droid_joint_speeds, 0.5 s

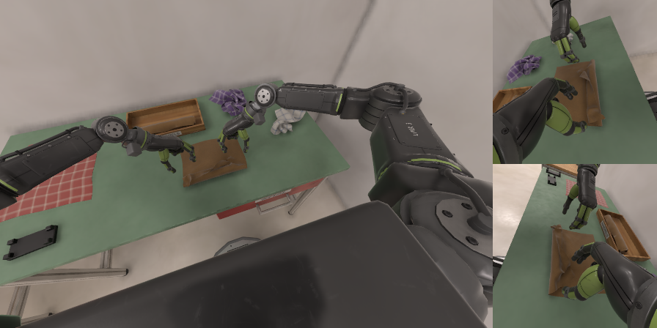R joints 76 43 -90 93 108 -52 -23, 456 -95 940, -26 8 -96, 39 92 -3, 60, tips 15 9 124, 23 83 125, 6 84 125, -10 40 66, -21 39 60. L joints 76 44 -91 94 107 -52 -21, 453 101 937, -27 -8 -96, -41 91 4, 60, tips 15 -12 125, 23 -88 126, 7 -85 126, -10 -40 66, -21 -39 60. Torso joints 479. Base. Head -18 58. Camera 90 -21 1433, 50 -16 -85, -31 -95 0

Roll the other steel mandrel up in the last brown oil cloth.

[0.07, 0.21, -0.18, 0.51, -0.84, 0.41, 1.07, 0.72, 0.000, 0.024, 0.000, 0.000, -0.023, 0.000, 0.000, -0.025, 0.000, 0.000, 0.000, 0.000, 0.000, 0.000, 0.000, 0.09, 0.22, -0.21, 0.51, -0.84, 0.43, 1.06, 0.74, 0.000, -0.021, 0.000, 0.000, 0.030, 0.000, 0.000, 0.027, 0.000, 0.000, 0.000, 0.000, 0.000, 0.000, 0.000, 0.000, 0.000, 0.000, 0.000, 0.00, 0.00]
